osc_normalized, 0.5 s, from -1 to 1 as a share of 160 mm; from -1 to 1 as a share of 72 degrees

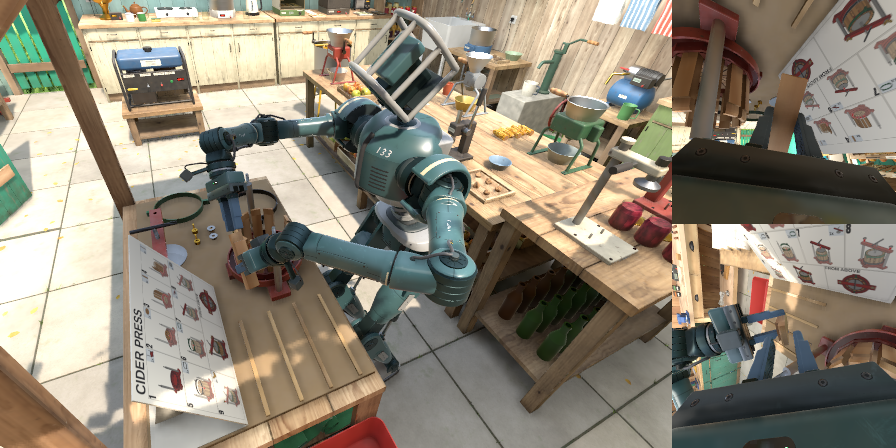R 545 81 295, 5 67 -74, 43 -68 -59, 27. L 540 155 222, 40 -56 -73, 91 35 23, 29. Base. Camera 621 760 846, -36 -68 -64, -90 43 5

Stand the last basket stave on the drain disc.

[0.004, 0.099, -0.102, 0.000, 0.000, 0.000, 0.51, 0.000, 0.000, 0.000, 0.000, 0.000, 0.000, 0.64, 0.000, 0.000, 0.000]
